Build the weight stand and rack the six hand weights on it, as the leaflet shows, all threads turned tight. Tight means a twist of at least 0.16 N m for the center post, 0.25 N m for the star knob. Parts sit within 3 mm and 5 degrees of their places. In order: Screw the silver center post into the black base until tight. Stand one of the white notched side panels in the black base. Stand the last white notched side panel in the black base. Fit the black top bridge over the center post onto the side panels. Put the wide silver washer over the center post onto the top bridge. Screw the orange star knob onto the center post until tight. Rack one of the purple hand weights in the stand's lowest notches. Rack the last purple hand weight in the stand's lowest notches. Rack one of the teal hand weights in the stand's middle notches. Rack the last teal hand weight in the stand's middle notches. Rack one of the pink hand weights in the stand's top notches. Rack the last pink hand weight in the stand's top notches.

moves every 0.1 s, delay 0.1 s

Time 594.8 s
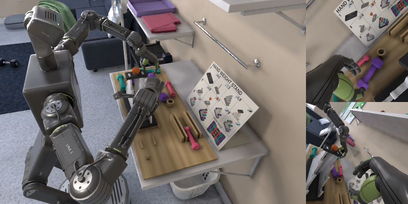C541 R494649435508588547515453587035t515522624i524572625m506572625r490540566l479539560e456638326 L493691537488599498402488483038t515480624i524426626m506426625r490460566l479461560e409624571

L524536506500482502500
L520531505499484502500
L516524504499487501500
L511517503500491500500
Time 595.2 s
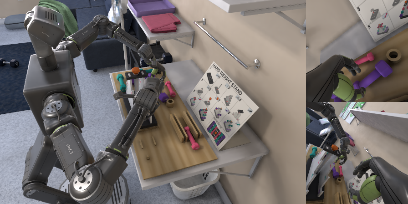C541 R494649435508588547515453587035t515522624i524572625m506572625r490540566l479539560e456638326 L504707539485599493411483457039t515480624i524426626m506426625r490460566l478461560e424629564

L505508502500495500500
hold
hold
L499499500
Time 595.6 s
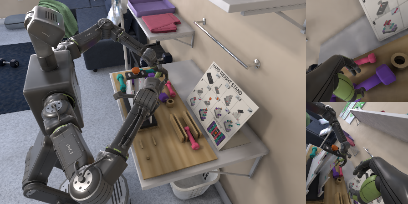C541 R494649435508588547515453587035t515522624i524572625m506572625r490540566l479539560e456638326 L507713540485598491416482449039t515480624i524426626m506426625r490460566l478461560e428632562

L499501500
L497513499
L495525498e504509498
L494529498501500500500e505510497
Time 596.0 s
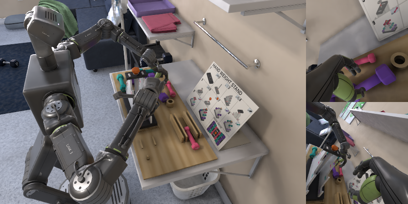C541 R494649435508588547515453587035t515522624i524572625m506572625r490540566l479539560e456638326 L507715540485598491416482449039t515480624i524426626m506426625r490460566l478461560e428634562

L495526498t500494500i500507500m500506500
L495520499t500496500i499503500m500502500
L496514499t501482497i499510498m500508498r500500498l501500498
L498507500t500496500i500507499m500505500r499500500l501500500
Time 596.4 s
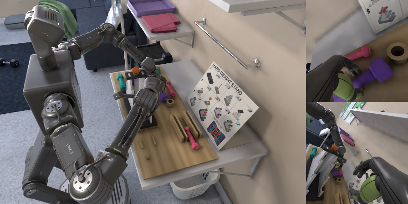C541 R494649435508588547515453587035t515522624i524572625m506572625r490540566l479539560e456637326 L505727539485598492416483449031t515476624i524430626m506429625r490460566l478461560e430639561

Lt500503500i500501500
Lt501489498i499506499m500504499r500500499l499500500
Lt503471490i498513496m500511495r500500497l500500498
L498497500t505457480i497520492m499517491
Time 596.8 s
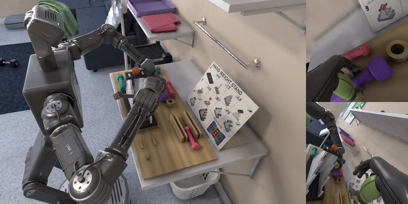C541 R494649435508588547515453587035t515522624i524572625m506572625r490540566l479539560e456637326 L505729539485599492416483449027t515475624i524433625m506433625r490460566l479461559e431640560

L498485500m499517492r500500497l501499497
L498472502500501499500t505460480i497523492m499520491r500500497
L494462507501505496500t505461481l501499498e483481511
L487458514503511494500t504461481i498524491r500500497l500500498e471479517
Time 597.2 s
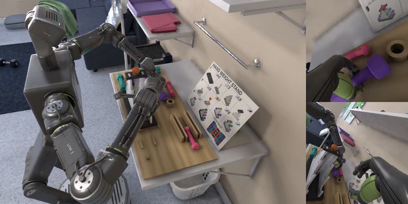C541 R494649435508588547515453587035t515522624i524572625m506572625r490540566l479539560e456638326 L504725539484598492415482450023t516471624i522432625m506432625r490460562l479460556e429638562

L479461522503515491500e459486522
L474466527503518490500r500499497l500500498
L472470529503520489500e440505523
L473471529502520489500r500499498l500499498
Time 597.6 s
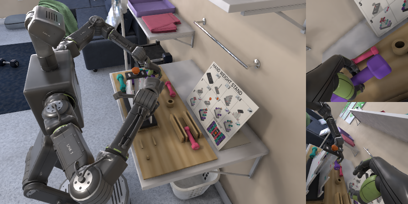C541 R494649435508588547515452587035t515522624i524572625m506572625r490540566l479539560e455638325 L496711549495600499405495468023t516471624i522433625m507433625r490460559l478460554e410632571

L474472527502520489500
L475474522501520489500
L477478516500519490500t503460480r500499499l500499499
L480482511499518490500
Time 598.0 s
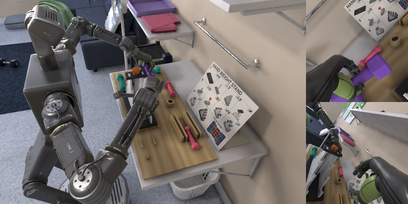C541 R494649435508588547515453587035t515522624i524572625m506572625r490540566l479539560e456638326 L487702560510600501401510495023t516471624i522433625m507433625r490459557l478459552e384636577

L483485508499518490500
L484487505499517490500i499523492r499499499
L484489502498517491500
L483492499496519491500
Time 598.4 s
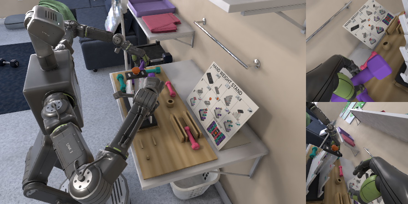C541 R494649435508588547515453587035t515522624i524572625m506572625r490540566l479539560e456638326 L478696565526596493407526524023t516471624i523433625m507433625r490458556l478458551e370640576

L484494496495520490500
L485496492495520489500
L487497489495519490500
L492496490496513493500
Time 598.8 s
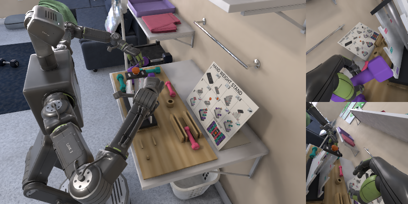C541 R494649435508588547515453587035t515522624i524572625m506572625r490540566l479539560e456638326 L472696564536591478422542547023t514472624i524435625m507433625r489457556l478458551e367642576

L495496492497508496500i497520493
L496497494498506498500e504503500
L496497494498505498500e503504500
L496497494498505498500e502506500
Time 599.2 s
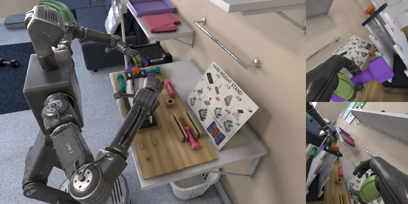C541 R494649435508588547515453587035t515522624i524572625m506572625r490540566l479539560e456638326 L470696561538587469433549555023t514473624i525435625m507434625r489457556l478458551e368643576

L496497495498505498500t507458479e502507499
L497496495498505498500e502509499
L497495494498505497500e501508499
L495499488496510495500e506517499
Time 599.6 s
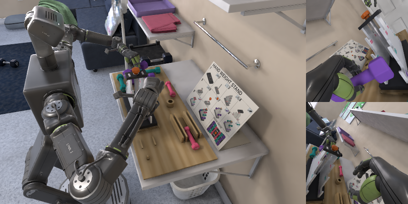C541 R494649435508588547515453587035t515522624i524572625m506572625r490540566l479539560e456638326 L468698558537585463439553559023t515473624i525435625m507434625r489457556l478458551e369646576

L493504480493516493500e512530498
L493509474491520492500e517537496
L494509472491520493500e520538494
L496508474492518494500
